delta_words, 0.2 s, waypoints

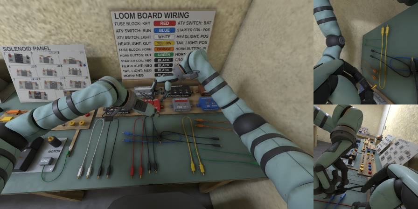R 5 363 359, -27 82 -50, -96 -18 23, 12, tips 13 22 104, 13 56 105, 5 37 63. L -17 398 310, 24 84 48, -93 5 37, 1, tips 14 -29 91, 16 -47 93, 5 -38 53. Base. Head -3 43. Camera 545, 0 74 67, 100 0 0

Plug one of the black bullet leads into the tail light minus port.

R left 13 down 13 near 18 tipnear 4 ccw 2 open 1t500500500i500500500m500499500 L left 4 down 29 away 4 tipaway 2 tipleft 2 close 1t502480486i504519485m500500500 B500500500
